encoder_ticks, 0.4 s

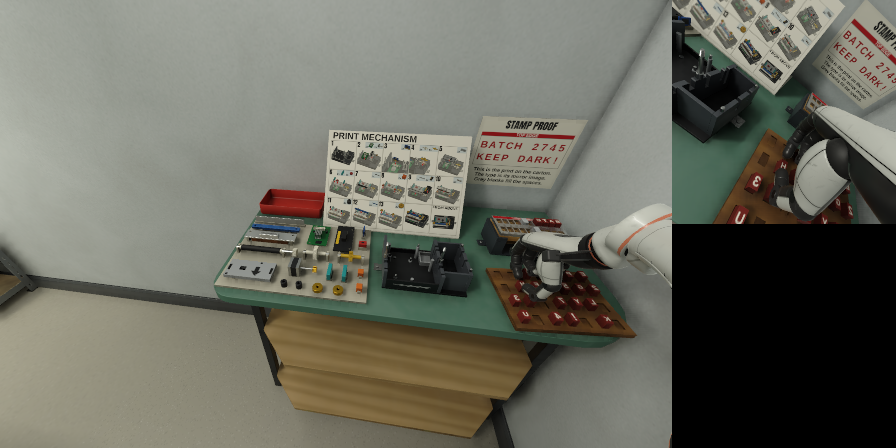R joints 25 -3 114 20 50 -70, 564 -131 25, 0 0 -100, 98 21 0, 8, tips 24 45 155, 25 88 157, 9 62 105, -14 57 94, -31 55 84. Torso joints 304. Base. Camera 24 180 535, 77 22 -60, 28 -96 0
2338,2016,3346,2272,2615,1250,8,24,45,155,25,88,157,9,62,105,-14,57,94,-31,55,84,304,0,0,2048

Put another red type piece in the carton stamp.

2338,2016,3347,2272,2615,1250,3,24,49,155,25,83,157,8,62,105,-14,57,94,-30,55,84,304,0,0,2048
